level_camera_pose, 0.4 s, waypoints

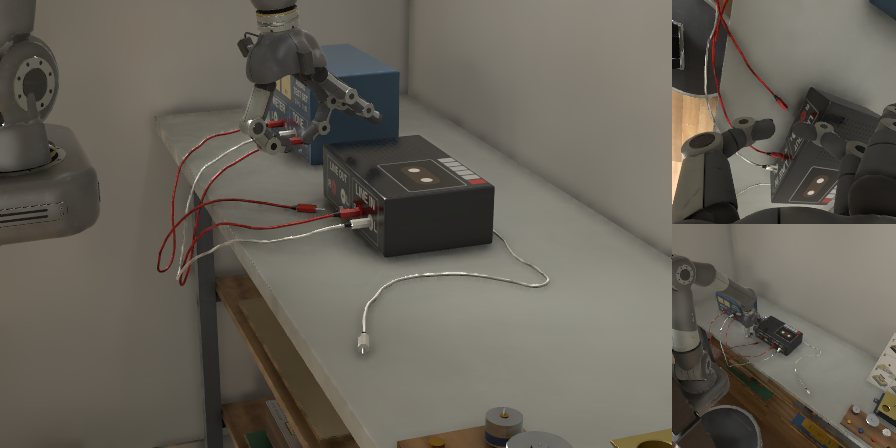R -61 467 1577, 12 99 7, 80 -13 59, 21, tips 0 -23 157, 30 125 157, 0 21 160, -30 125 157. Base. Camera 571, 0 35 94, 100 1 0
R485617644512599507580487559021t500500500i500500500m500500500r500500500 B500500500

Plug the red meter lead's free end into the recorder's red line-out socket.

R485621644508600505521494598021t500501500m500499500
